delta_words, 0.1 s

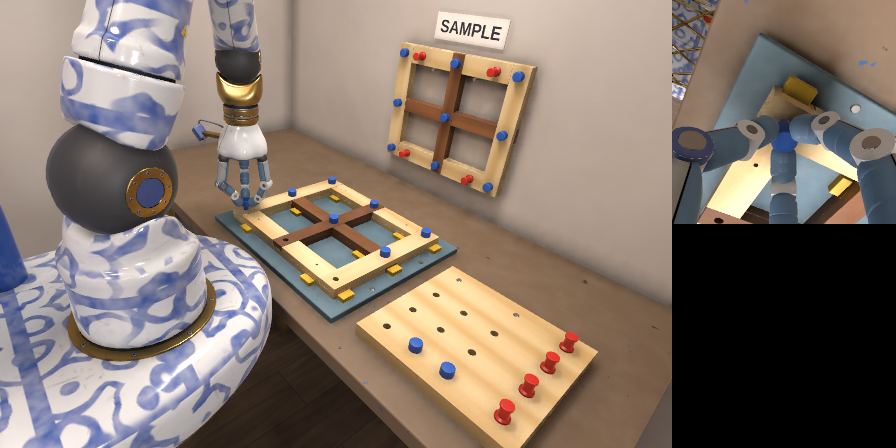R -152 370 705, -1 100 -1, 76 1 65, 11, tips 0 -13 146, 11 7 146, -13 7 146. Base. Camera 1276, 3 51 86, 100 -6 0

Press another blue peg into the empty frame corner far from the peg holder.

R down 1 away 1 tipaway 0 close 11t500516491i479490485m522488486 B500500500
